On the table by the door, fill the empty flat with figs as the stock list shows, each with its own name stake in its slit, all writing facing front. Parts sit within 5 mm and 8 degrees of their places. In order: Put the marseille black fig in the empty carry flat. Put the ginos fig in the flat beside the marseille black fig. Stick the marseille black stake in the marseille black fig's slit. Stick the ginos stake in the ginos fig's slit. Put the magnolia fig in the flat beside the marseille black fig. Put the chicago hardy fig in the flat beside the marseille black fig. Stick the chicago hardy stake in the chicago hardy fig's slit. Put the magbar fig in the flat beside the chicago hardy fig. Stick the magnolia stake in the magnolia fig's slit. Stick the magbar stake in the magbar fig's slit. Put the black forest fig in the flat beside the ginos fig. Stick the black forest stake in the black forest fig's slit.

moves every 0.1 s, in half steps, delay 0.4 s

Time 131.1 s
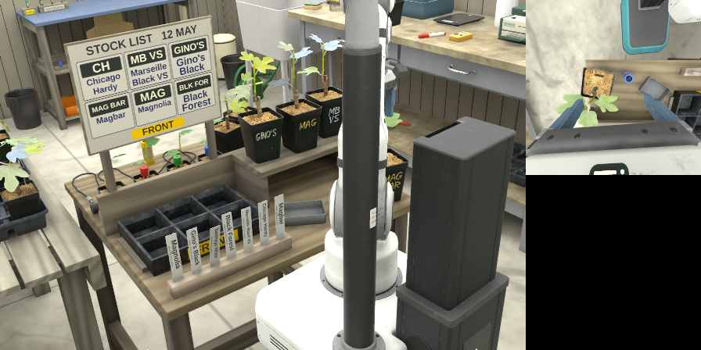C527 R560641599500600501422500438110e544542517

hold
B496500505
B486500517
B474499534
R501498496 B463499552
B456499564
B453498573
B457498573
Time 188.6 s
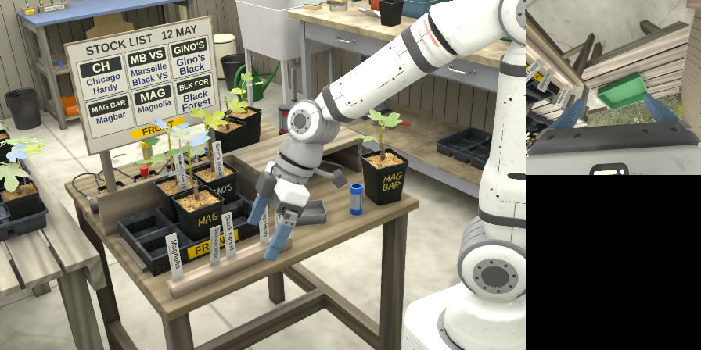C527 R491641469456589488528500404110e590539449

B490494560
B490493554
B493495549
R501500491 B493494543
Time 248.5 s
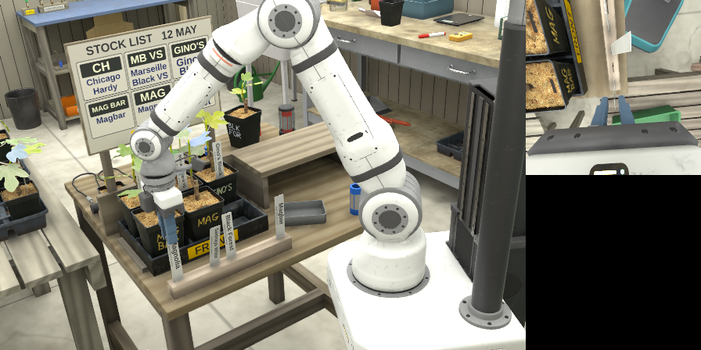C527 R439668514501600499555498416018e508549502

hold
R500498500500500500500
hold
hold
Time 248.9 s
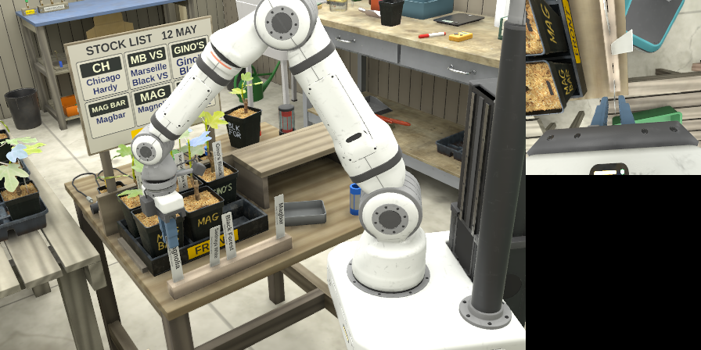C527 R439670514501600499555498416018e507550502

hold
hold
hold
R499488503
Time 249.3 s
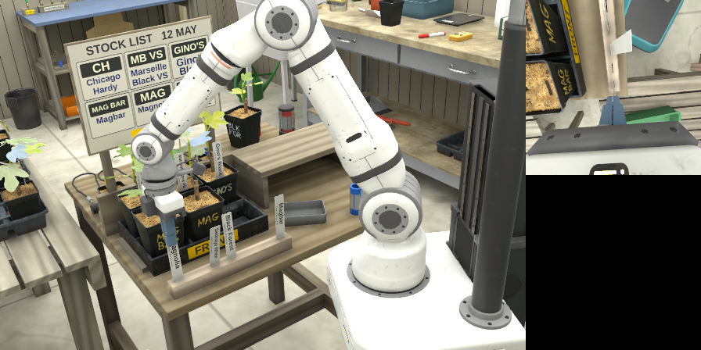C527 R439669514502600498555497416000e507550502

R499474503
R499452504
R500434508
R502416520
R509404535
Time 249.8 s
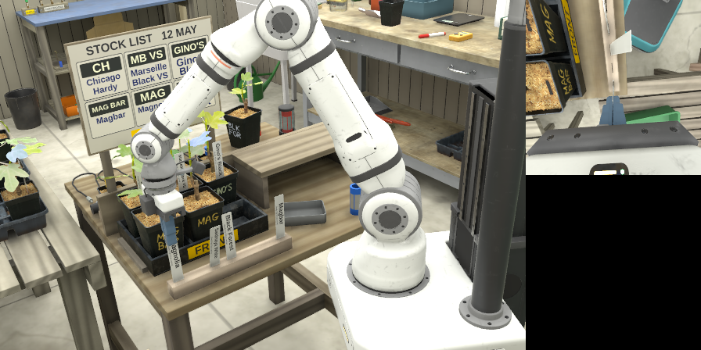C527 R439668514502600497555497416000e507550502

R514404552
R520410563503498501500
R522418575
R523426581
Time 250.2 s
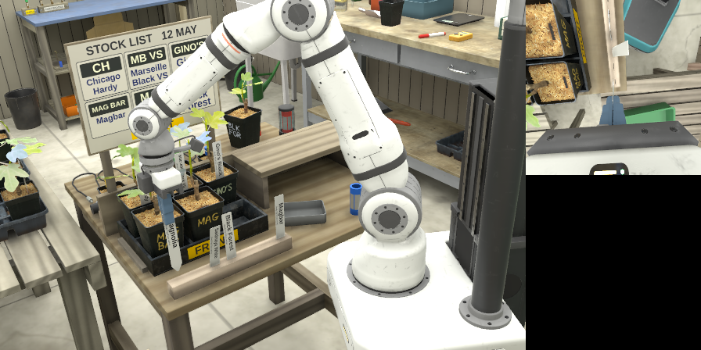C527 R440654517501600498555498416000e514546502

R526440590
R528458596503498501500
R529482598
R527504592
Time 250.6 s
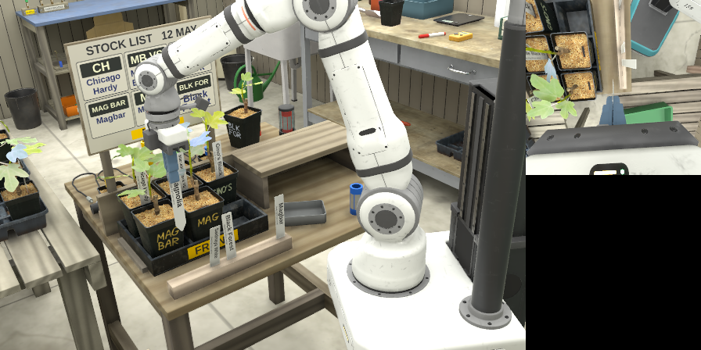C527 R443636530500600499555499417000e524543503

R521530573
R514546552
R508544527
R504532511
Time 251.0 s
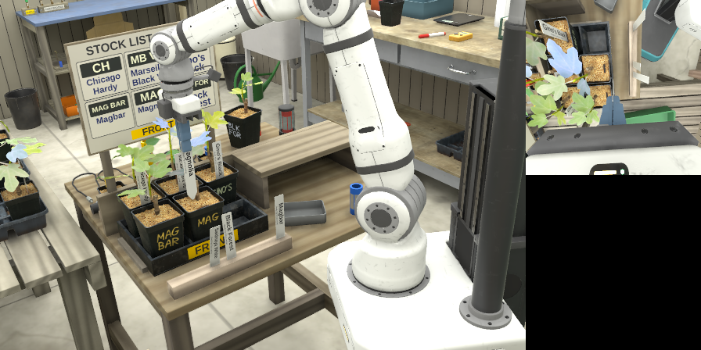C527 R449629549500600500556500417000e527543507

R501518502
hold
hold
hold
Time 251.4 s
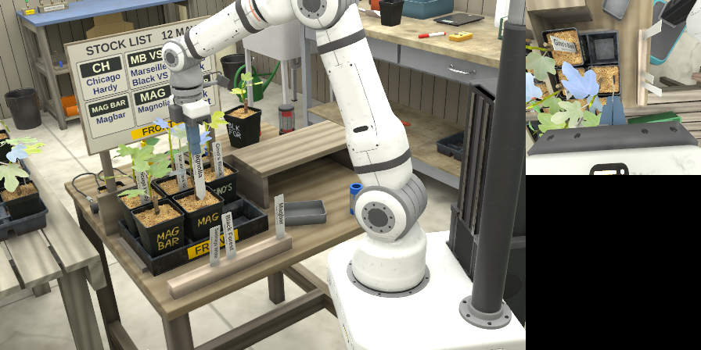C527 R451637558500600500556500417000e524544512

R499506498500502500500
R501512497500504500500
R503516497500506500500
R504518499
R502520499500504500500
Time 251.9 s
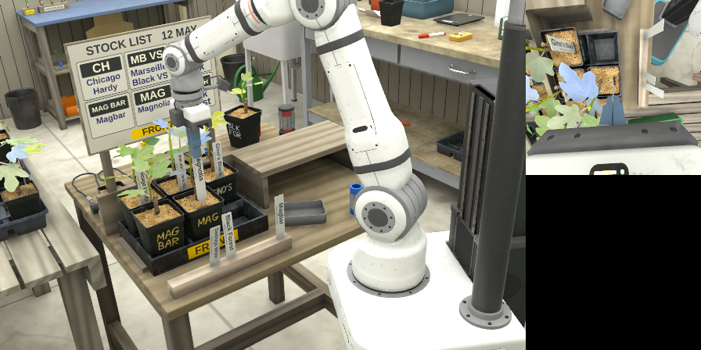C527 R451639558500600500556500417000e524545512

R500524500500502500500
R498532501
R499542503
R501546502
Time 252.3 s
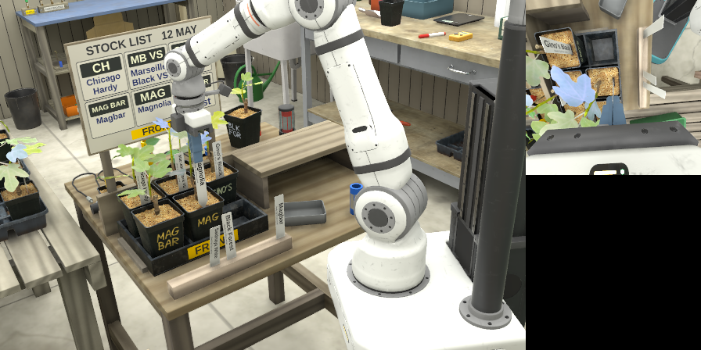C527 R452642558500600500554500416000e523545512

R501544502
R501538502
R501532502
hold
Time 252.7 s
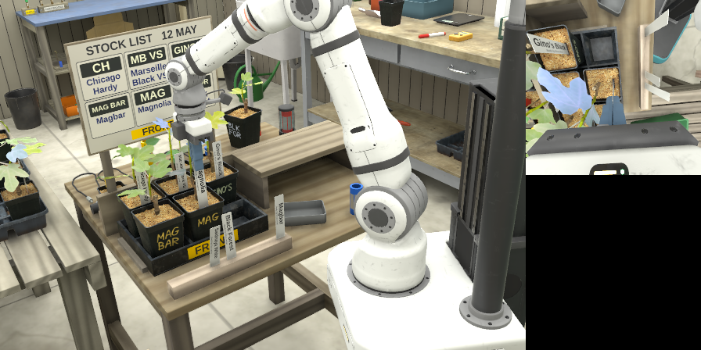C527 R452648558500600500553500415000e521546514

R500520500
hold
hold
R501512502
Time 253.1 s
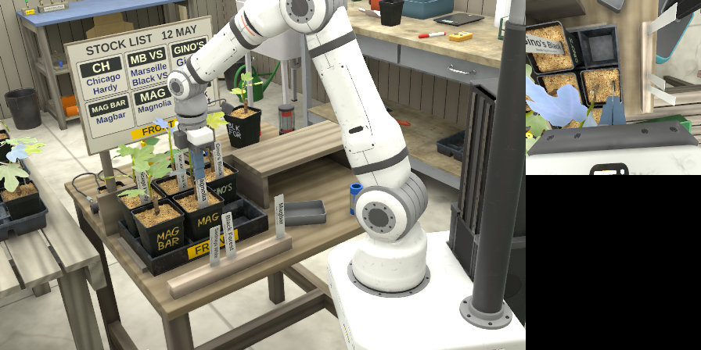C527 R452652558499600500553500415000e519547515

R501504502500500500514
R501502502
R501502502502500499500
hold
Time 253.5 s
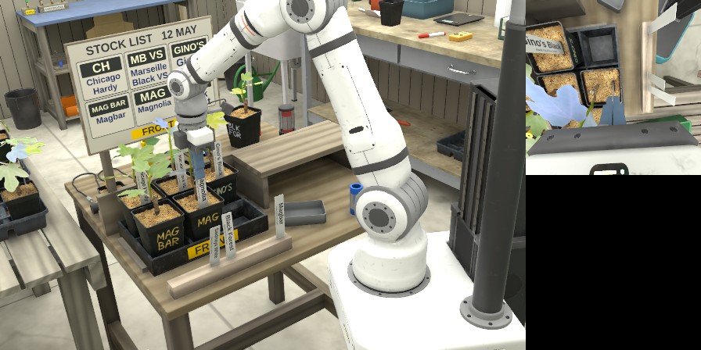C527 R452652558500600500553500415000e519547515

hold
hold
R500488500
R502474499
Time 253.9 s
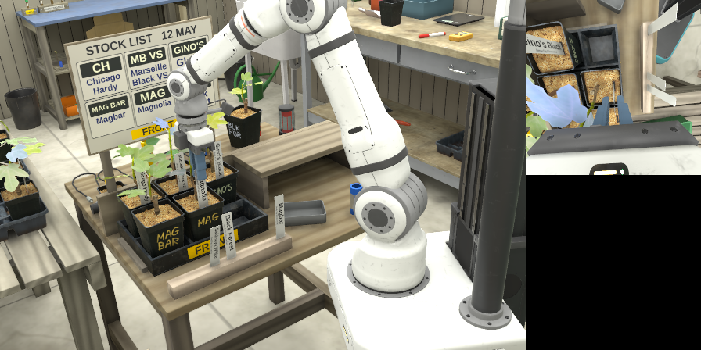C527 R452653558500600500553500415014e519547515

R508452498
R520440496
R546436492
R574444489500498500500
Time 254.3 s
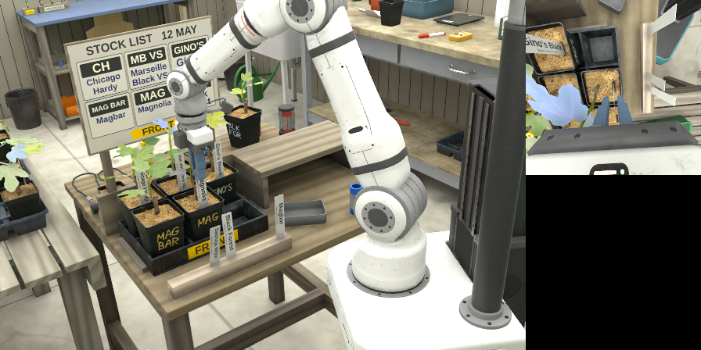C527 R452651558500600500553500415014e520547515

R598462484
R608482483503498501504
R612508482
R610528482502498499500
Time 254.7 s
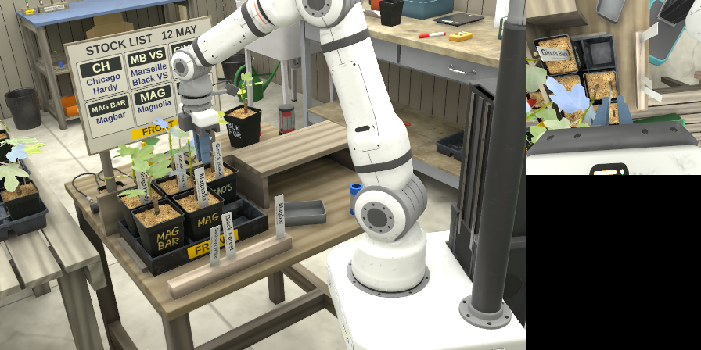C527 R458640557500600500553501415014e527544511

R601548483
R590562486500498500500
R568570489
R544568494
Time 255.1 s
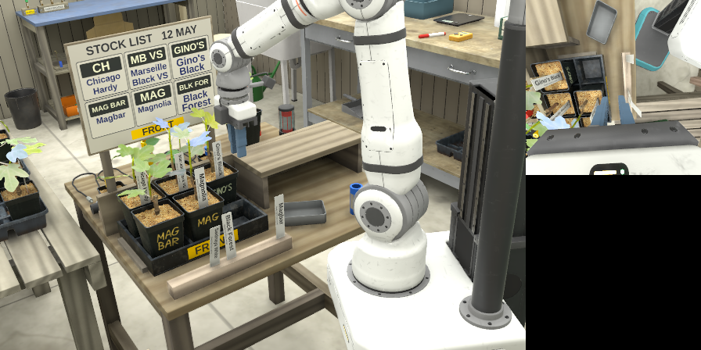C527 R480638554499600502554502416018e543539501

R520556498
R506538500
R502518499
R499506498
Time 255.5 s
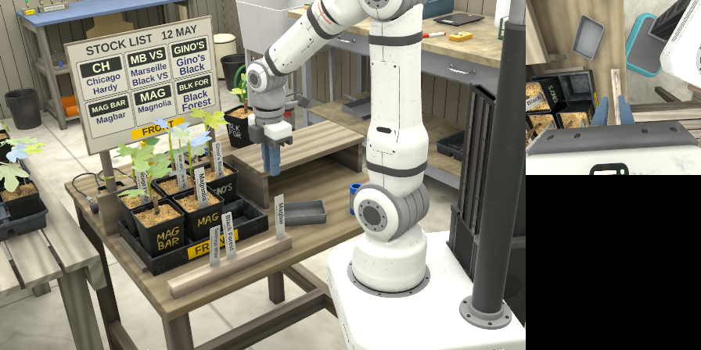C527 R496650551498600502555502416018e550539495

hold
hold
hold
R500512500
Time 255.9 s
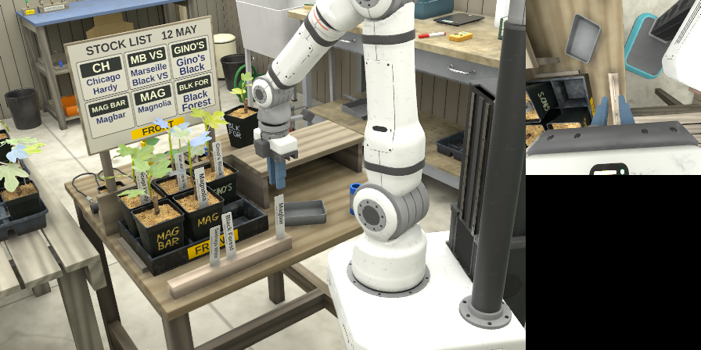C527 R498657551499600502555502416018e548539498

R500526500
R500544500
R498552501
R500548500
R500536500
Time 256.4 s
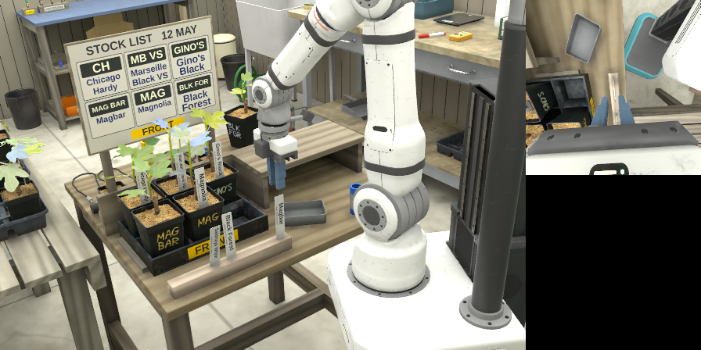C527 R498658551498600502555502416018e547539499

R500518500
hold
hold
R500500500500500500482
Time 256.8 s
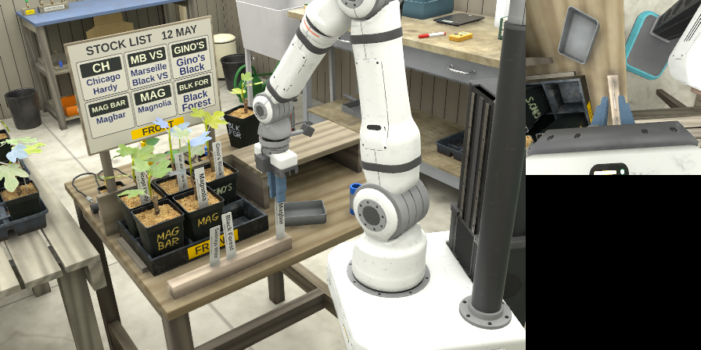C527 R497667551499600502555502416018e542540505

hold
hold
hold
hold
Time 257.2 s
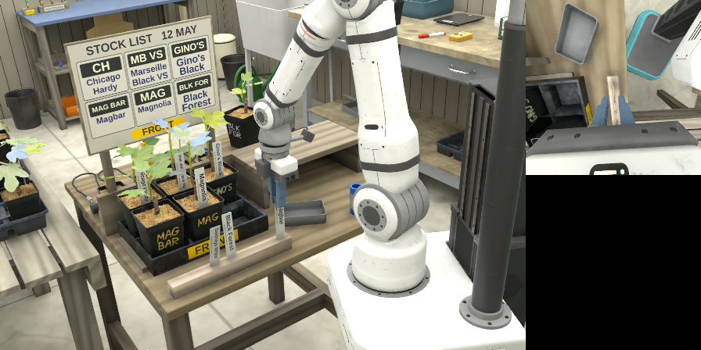C527 R497669551499600502555502416018e540540506

hold
hold
hold
R500488500
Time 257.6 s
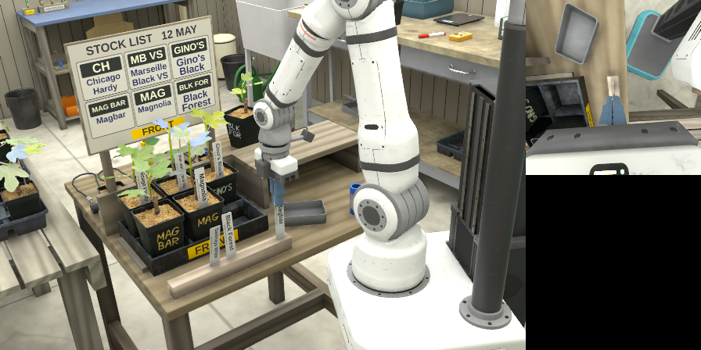C527 R497669551499600502555502416000e540540506

R499472498
R495448497
R489430497
R465418496
R439416494
R417420490
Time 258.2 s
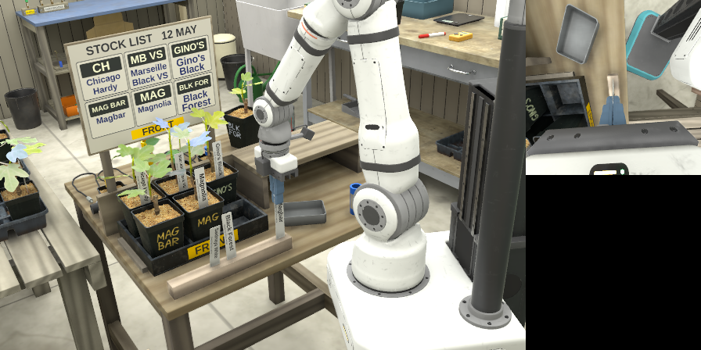C527 R497667551499600502555502416000e542540505

R407428490
R402434489497498499500
R398440490
R396446491
